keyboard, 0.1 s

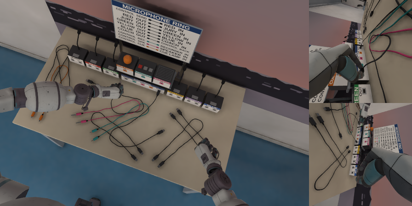R 361 1265 234, 53 70 47, -65 -1 76, 11, tips 21 36 153, 23 80 155, 9 54 93. L -108 1410 597, 28 69 67, -96 18 22, 1, tips 17 -43 152, 25 -72 155, 8 -56 78. Base. Camera 1477, 7 94 34, 100 -7 0

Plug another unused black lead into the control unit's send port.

L> d6 f5 w4 e1 x1
